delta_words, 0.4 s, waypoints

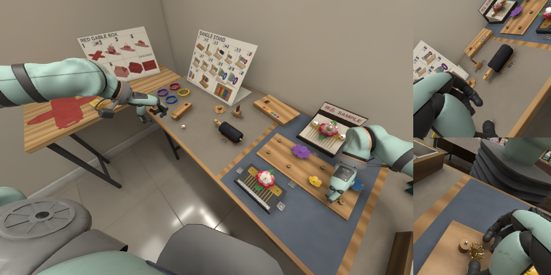R 394 500 124, 20 93 -30, -84 0 -53, 18, tips 14 18 91, 14 61 91, 5 37 62. L -189 323 338, 0 100 -1, -86 0 -51, 15, tips 14 -20 90, 14 -58 92, 5 -37 62. Base. Camera 1315, -5 79 62, 100 6 0

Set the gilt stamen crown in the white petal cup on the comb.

R right 1 down 4 near 1 tipaway 0 close 4t501504500i501495500m500500500 L right 0 open 1t500500500i500500500m500500499 B500500500
